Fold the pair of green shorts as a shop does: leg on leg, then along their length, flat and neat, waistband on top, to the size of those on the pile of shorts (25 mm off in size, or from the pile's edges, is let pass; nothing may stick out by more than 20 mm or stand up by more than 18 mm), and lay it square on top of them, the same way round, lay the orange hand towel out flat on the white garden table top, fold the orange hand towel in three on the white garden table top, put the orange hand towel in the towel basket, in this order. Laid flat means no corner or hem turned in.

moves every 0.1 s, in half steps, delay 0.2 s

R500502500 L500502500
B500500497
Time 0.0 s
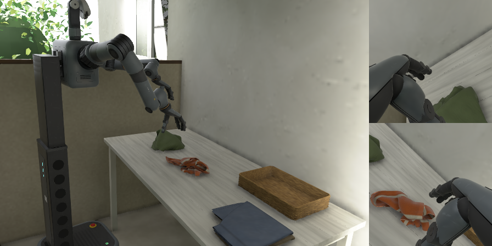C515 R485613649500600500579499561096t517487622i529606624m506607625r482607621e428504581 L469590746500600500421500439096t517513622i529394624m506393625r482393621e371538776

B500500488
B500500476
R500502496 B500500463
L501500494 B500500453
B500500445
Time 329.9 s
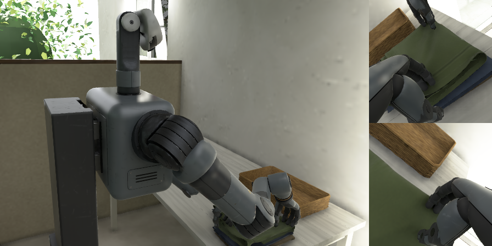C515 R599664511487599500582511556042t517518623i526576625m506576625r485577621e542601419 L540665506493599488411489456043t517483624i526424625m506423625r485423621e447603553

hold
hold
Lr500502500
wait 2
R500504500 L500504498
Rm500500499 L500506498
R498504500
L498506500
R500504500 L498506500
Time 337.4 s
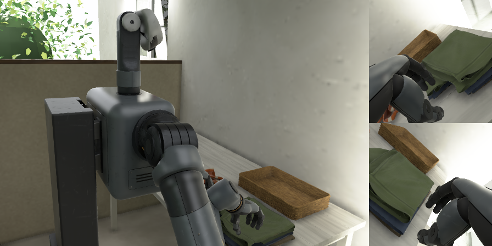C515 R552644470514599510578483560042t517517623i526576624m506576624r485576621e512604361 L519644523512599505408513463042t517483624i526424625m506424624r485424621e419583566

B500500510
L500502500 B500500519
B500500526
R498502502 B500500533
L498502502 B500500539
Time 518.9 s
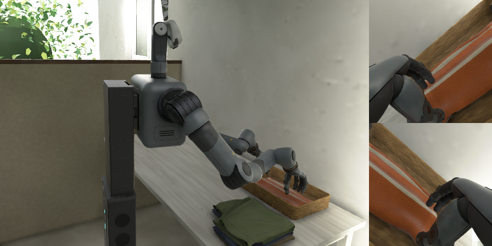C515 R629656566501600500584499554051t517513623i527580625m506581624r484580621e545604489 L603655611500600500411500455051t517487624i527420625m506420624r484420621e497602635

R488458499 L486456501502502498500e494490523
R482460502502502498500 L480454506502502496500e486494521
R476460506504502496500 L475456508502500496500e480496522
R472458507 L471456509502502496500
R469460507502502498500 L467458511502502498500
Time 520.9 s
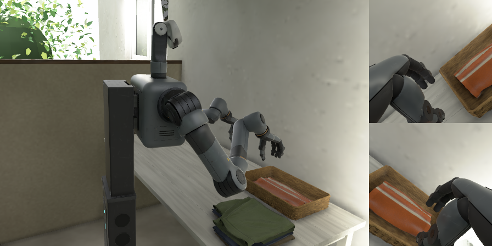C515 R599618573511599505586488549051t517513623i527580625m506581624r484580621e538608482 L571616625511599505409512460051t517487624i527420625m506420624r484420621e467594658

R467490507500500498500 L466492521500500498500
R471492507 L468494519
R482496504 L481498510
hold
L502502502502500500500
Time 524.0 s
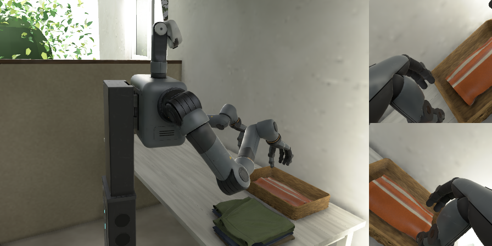C515 R611627571506600504583493555051t517513623i527580625m506581624r484580621e541606482 L584626620507600503407507464051t517487624i527420625m506420624r484420621e479597652

R534532499498494504500 L539532482498504504500
R536534499496494504500 L541534482498504504500
R536536499496494504500 L541534482498502504500
R534538501498494502500 L541534482498502504500
R532540501496494502500 L538536480498504504500
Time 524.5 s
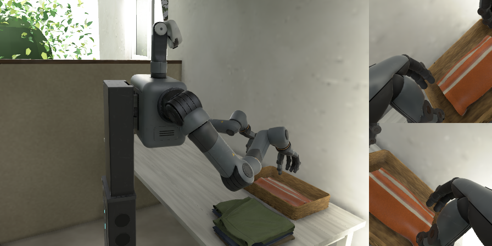C515 R620635570502600502580498560051t517513623i527580625m506581624r484580621e545603485 L595634615502600501406502466051t517487624i527420625m506420624r484420621e490598646

R530540501496494504500 L537538483498504504500
R524540502496494504500 L533538487498502502500
R520540502496494504500 L529540489498502502500
R514540503 L521540492498504504500
R508540503498498502500 L514540497498502504500
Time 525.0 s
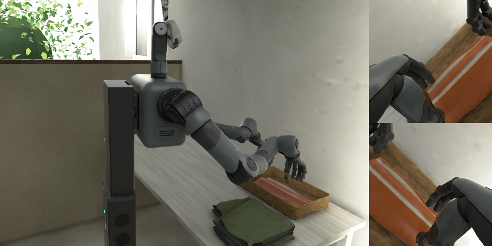C515 R629646571497600498576503564051t517513623i527580625m506581624r484580621e549600491 L606644610498600499405497468051t517487624i527420625m506420624r484420621e499598638

R504542504496498502500 L510542499498500504500
R502542504 L508544499498500504500
R500542504498500502500 L506546499e509500489
R500540502 L502546500498500502500
R500538502 L502542500
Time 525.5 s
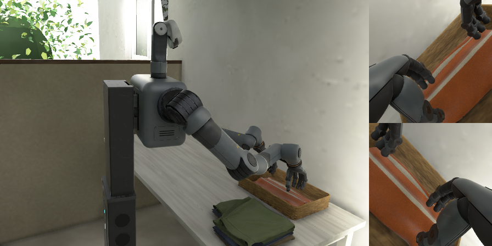C515 R631657572495600496575507566051t517513623i527580625m506581624r484580621e551599497 L610655609493600498405493470051t517487624i527420625m506420624r484420621e504598632

R500538500 L500540500
R500534500 L500538500
R500532500500500500500 L500538500
R500526500 L498530500
L498514500
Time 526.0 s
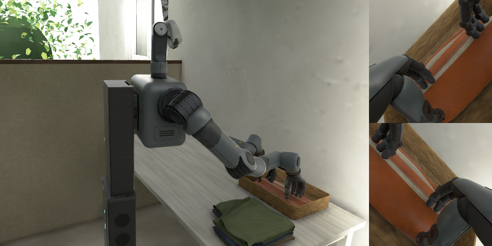C515 R631667572494600495575508566051t517513623i527580625m506581624r484580621e550600501 L610667609492600497405491470051t517487624i527420625m506420624r484420621e506599628

R498504500
Rm500499500
Rr500501499
hold
hold
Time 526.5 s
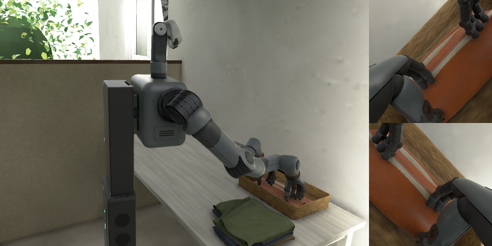C515 R631670572494600495575508566051t517513623i527580625m506580624r484580621e550600503 L610670609492600497405491470051t517487624i527420625m506420624r484420621e506600627

R502504500 L502504500m500501501
hold
Rm500500501
Rr500500501
hold
Rm500499500
R500504498
Lm500500499
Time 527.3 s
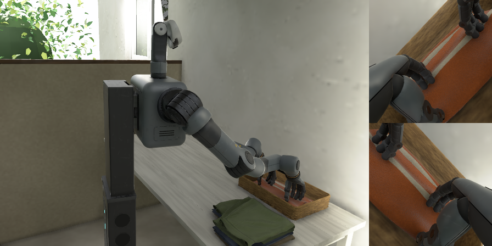C515 R632670572494600495575508566051t517513623i527580625m506580625r484580621e550600503 L610670609492600497405492470050t517487624i527420625m506420625r484420621e506600627

L500504500
R500504500
Rm500500499 L500504500
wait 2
R500504500 L498504500m500499500
hold
R500504500r500500499 L500504500
Lm500500501
hold
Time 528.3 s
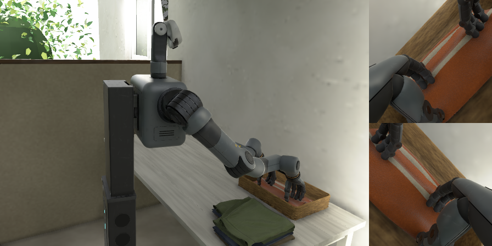C515 R632671572494600495575508566051t517513623i527580625m506580624r484580621e550600503 L610671609492600497405492470051t517487624i527420625m506419624r484420621e506600627

Ri500499500
Rm500500501 Lm500501500
Rr500500501
hold
R500504498m500499500 L500504500
R500506498 Lr500499500
L500506500
Rr500499500 Lm500501500
R498506500 Li500501500
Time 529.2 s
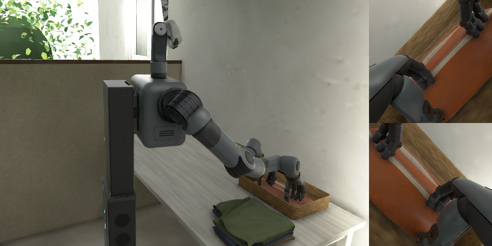C515 R632671572494600495575508566050t517513623i527580625m506580625r484581621e550600503 L610671609492600497405492470050t517487624i527420625m506420625r484420621e506600627

L498504500
L498506500r500501500
hold
R500506500
L500506500
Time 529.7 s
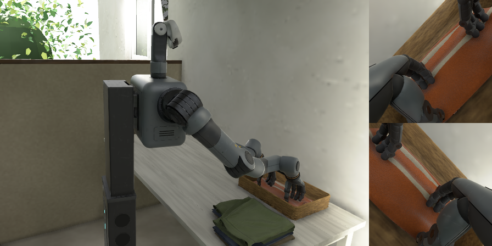C515 R632671572494600495575508566050t517513623i527580625m506580625r484580621e549600503 L610672609492600497405492470050t517487624i527420625m506420625r484419621e506600626

hold
R500506498
Rm500501500
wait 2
R498496500r500501500 L500490500
R498486500498500502500i500501500 L500474500
R500482500 L500466500
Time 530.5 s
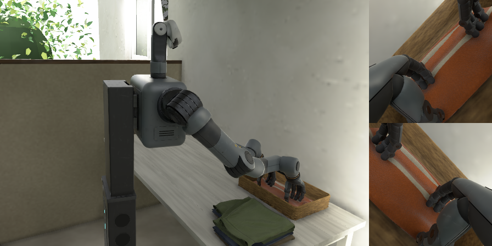C515 R632672572494600495575508566050t517513623i527580625m506580625r484580621e549600503 L610672609492600497405492470050t517487624i527420625m506420625r484419621e506600626

R500476500 L500466500
R498476500 L500466500500502502500m500499500
R498476500 L500466500
R500474500 L500470500
R500474500 L500474500
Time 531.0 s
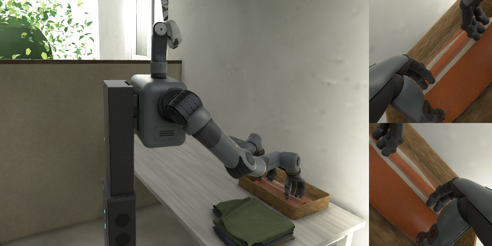C515 R631666572493600494574509566051t517513623i527580625m506580625r484581621e550600501 L610663609491600497405491470050t517487624i527420625m506420625r484420621e505599630

R500474500500500502500 L499474506500502500500
R498474500 L497476512500506502500
R498472498500502500500i500499500 L494478523500508502500
R498474496500504498500 L491480533500510500500
R495472494502504498500 L488482541498510500500
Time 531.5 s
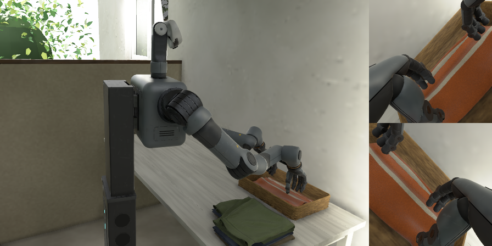C515 R631658572493600494574509566051t517513623i527580625m506580625r484581621e551599498 L610655610491600497404490472050t517487624i527420625m506420625r484420621e505597633

R491472493502504498500 L486484545498510502500e485484536
R491472489502504498500 L486490545500510502500e487484533
R489472487502504498500 L488496545500510502500
R489474487502502498500 L488500541500510502500
R489476487502504498500 L490502541500510502500
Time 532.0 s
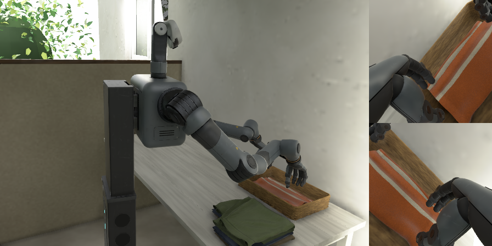C515 R630650570495600496577507563051t517513623i527580625m506580625r484581621e550600493 L607650622490599498402489481050t517487624i527420625m506420625r484420621e500594642

R487476489502504498500 L490504539500510502500
R485476487502504498500 L488506541500510502500
R485476487502504498500 L488506541498510502500
R483478488504504498500 L488506541498510502500
R481480488504504496500 L488508541500512502500
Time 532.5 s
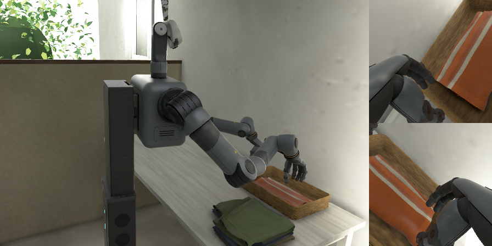C515 R626643566497600498579504561051t517513623i527580625m506580625r484581621e547602487 L603651633487599499401487491050t517487624i527420625m506420625r484420621e497592647

R481482486502504496500 L488508539500512500500
R481482488502504498500 L487508535500510500500
R481482488502504498500 L487510535500508502500
R483484486502504498500 L487510533500508502500
R483486486502504498500 L487510533500508500500
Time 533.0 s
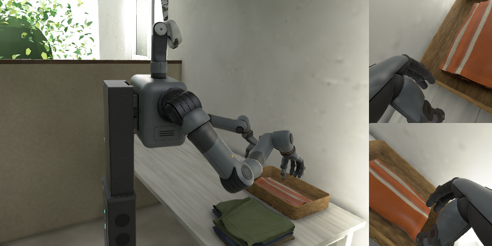C515 R621636563500600501582499557051t517513623i527580625m506580625r484581621e543604481 L600652644486599500401486502050t517487624i527420625m506420625r484420621e494589651

R483486488502506498500 L487514529500506500500
R483486486502506498500 L487516529500506500500
R483488488502506498500 L487516527500506500500
R485490487502506498500 L488516525500506500500
R485490487 L488518523500506500500
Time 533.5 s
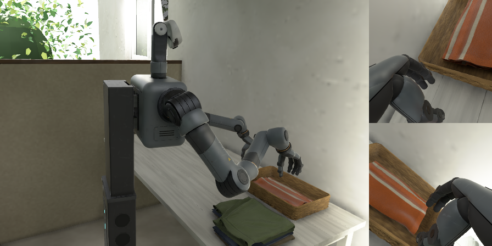C515 R617632559503600503585496553051t517513623i527580625m506580625r484581621e539606477 L596655653485599501401485509050t517487624i527420625m506420625r484420621e491588654

R487492487500504498500e493498485 L490516521500506500500
R491496493 L493510513
hold
L500502500
hold
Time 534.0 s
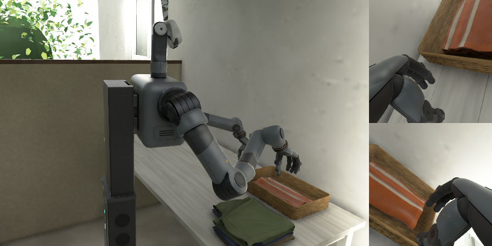C515 R613629556505600503587494550051t517513623i527580625m506580625r484581621e536607473 L593659659485599502402485514050t517487624i527420625m506420625r484420621e490588654

R502502502t500498500i500503500m500503500r500502500 L502500498t500503500i500497500m500498500r500497500
R507506505500498502500t500492500i501509500m500508500r499508500 L503494490500498500500t500508500i501491500m500492500r499492500
R513512511t500487500i501514500m500513500r499513500 L506486481500494498500t500513500i501486500m500487500r499486500
R517516512498496502500t500483500i501515500m500516500r499515500 L510484475500492498500t500517500i502483500m500483500r499484500
R517516514t500485500i501512501m500515500r499512500 L510484473502490500500t500515500i501488501m500485500r499485500
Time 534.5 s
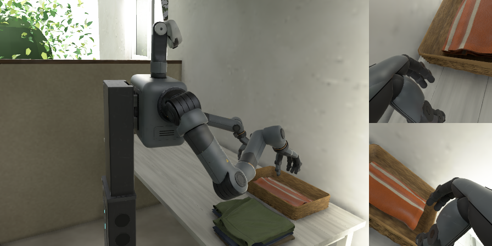C515 R614630557504600503586495550060t517509623i527585625m506585625r484585621e537606474 L594658657486599502402486512060t517491624i527415625m506415625r484415621e490588654

R517516514498496502500r499509500 L509484471502490500500t500510499e502498502
R519516514498496502500i500505500 L511484469500490498500i500497500
R521518514498496502500r500503500 L511484469500490498500
R521520514498496502500 L513488469500490498500
R522522516498496502500 L513494465500490498500
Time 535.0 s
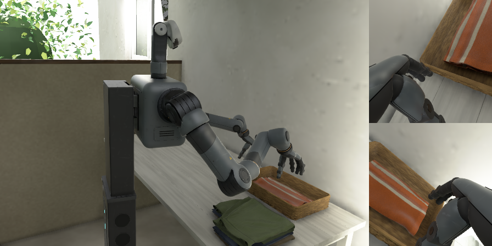C515 R619634561502600501584498554094t517491623i529602625m506602625r483602621e541605478 L597653649487599501401487503094t517509623i529399625m506398625r482398621e490588654

R522520516498498502500 L513498465500488500500
R524520516498498502500 L515500462500488500500
R526522516498498502500 L516500460500488498500
R526522516498496502500 L514502460500488498500
R524522516498496502500 L514502458500486498500
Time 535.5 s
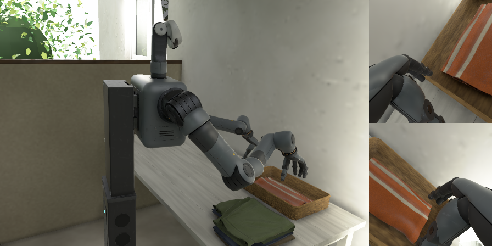C515 R625639565499600499583501556094t517491623i528601625m506603625r482602621e546603485 L601651640488599500401488492094t516509623i529398625m506398625r482397621e493591651

R524524516498498502500 L516502456502486498500
R521524514498498502500 L516502458502486498500
R519526512498496504500 L516502460500486498500
R517528510 L516502460500488498500
R515530511498498502500 L516502460500488498500
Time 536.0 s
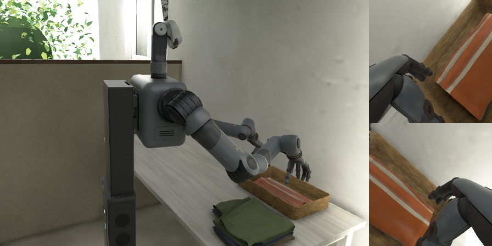C515 R632645570496600497581505559094t517491623i528601625m506603625r482602621e550600492 L605651628490600498403490479095t517509623i529398625m506398625r482397621e498594644

R513532511498498502500 L517504462500488498500
R511534509498498502500 L519510462500490500500
R509536507498498502500 L521518462500490500500
R506534503 L517526466502492500500
R502532502500498500500 L514530475502494500500
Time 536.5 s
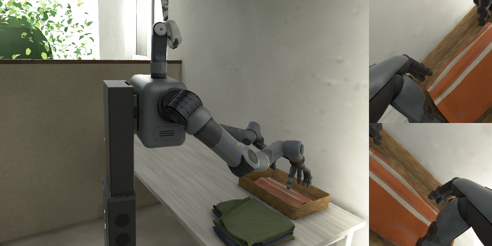C515 R635654572493600495579508560094t517491623i528601625m506603625r482602621e552598500 L611652618491600497406491468095t517509623i529398625m506398625r482397621e503596636

R500532500 L507530485500494500500e510500483
R500532500 L501532494
R498532500 L500534500
R498530502 L500534500
R500530500 L500536500
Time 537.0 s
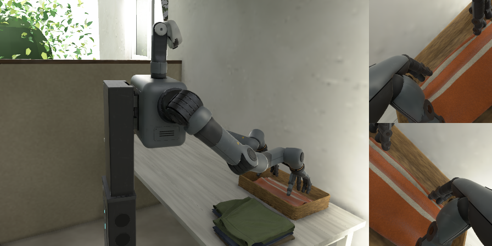C515 R636663573493600495579509561094t517491623i528601625m506603625r482602621e552597504 L613660613491600497407491463095t517509623i529398625m506398625r482397621e508597629

R500528500 L500538498
R498526500 L500536498
R500524500 L500534500
R500516500 L500522500
hold
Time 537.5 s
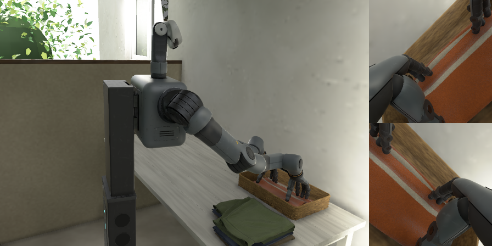C515 R636670573493600495579509561094t517491623i528601625m506603625r482602621e551598508 L613670613491600497407491463095t517509623i529398625m506398625r482397621e508598625

hold
hold
Ri500503499
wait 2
R500504500i500503499 L498504500
hold
Rm500500499 L500504500
Ri500503498 L500504500
